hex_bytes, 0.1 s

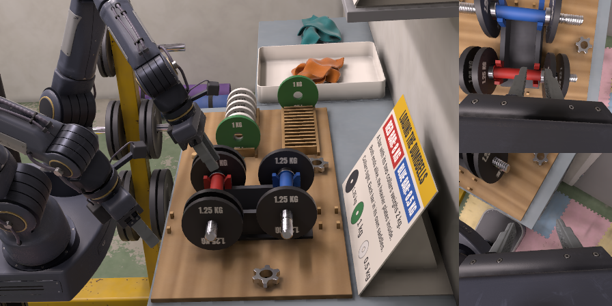R -217 782 1127, 37 90 24, 52 1 -85, 69. L -95 805 1404, 44 90 -3, -6 0 -100, 29. Base. Camera 1853, -4 49 87, 100 7 0

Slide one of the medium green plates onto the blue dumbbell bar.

8008008008008008006097F76A2823800800800BC9800800800
